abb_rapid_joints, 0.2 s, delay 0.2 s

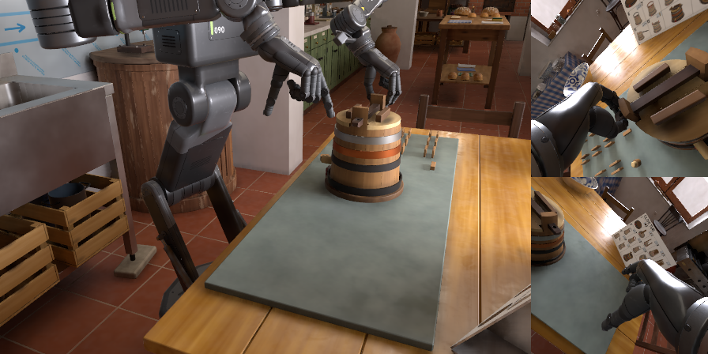R joints 85 62 -81 107 -102 59 -162, 494 -240 1092, 1 1 -100, 87 49 1, 72, tips 15 -12 123, 15 106 124, 6 44 74, -10 40 66, -21 39 60. L joints 96 46 -111 123 46 -77 99, 441 176 1013, 0 1 -100, -98 -21 0, 14, tips 15 -32 124, 24 -61 125, 6 -60 125, -10 -43 57, -22 -41 51. Torso joints 394. Base. Camera 982 -869 1315, -62 67 -41, 74 67 -2
T_ROB_R: MoveAbsJ [84.5,62.1,-81.0,107.2,-102.0,58.6,-162.0], vmax, fine, tool0;
T_ROB_R: g_MoveTo 71.8;
T_ROB_R: Set_thumb [14.8,-12.2,123.0];
T_ROB_R: Set_index [15.0,105.6,123.6];
T_ROB_R: Set_middle [6.1,43.7,74.0];
T_ROB_R: Set_ring [-9.7,39.8,65.9];
T_ROB_R: Set_little [-21.4,38.9,59.5];
T_ROB_L: MoveAbsJ [96.4,46.0,-111.1,123.2,46.3,-77.0,98.9], vmax, fine, tool0;
T_ROB_L: g_MoveTo 13.5;
T_ROB_L: Set_thumb [15.5,-32.1,124.0];
T_ROB_L: Set_index [23.7,-60.8,125.3];
T_ROB_L: Set_middle [6.3,-60.4,125.2];
T_ROB_L: Set_ring [-10.2,-42.8,56.6];
T_ROB_L: Set_little [-21.8,-41.2,51.3];
Set_torso [394.0];
Set_base [0.0,0.0,0.0];

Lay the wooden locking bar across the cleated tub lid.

T_ROB_R: g_MoveTo 71.3;
T_ROB_R: Set_thumb [14.9,-12.2,123.2];
T_ROB_R: Set_index [15.1,105.2,123.4];
T_ROB_R: Set_middle [6.1,43.9,73.8];
T_ROB_R: Set_ring [-9.8,39.7,65.9];
T_ROB_R: Set_little [-21.2,38.8,59.6];
T_ROB_L: g_MoveTo 8.5;
T_ROB_L: Set_thumb [15.5,-33.3,123.7];
T_ROB_L: Set_index [23.6,-60.9,125.1];
T_ROB_L: Set_middle [6.6,-60.0,125.0];
T_ROB_L: Set_ring [-10.2,-42.9,55.9];
T_ROB_L: Set_little [-21.6,-41.7,50.7];
Set_base [0.0,0.2,0.0];
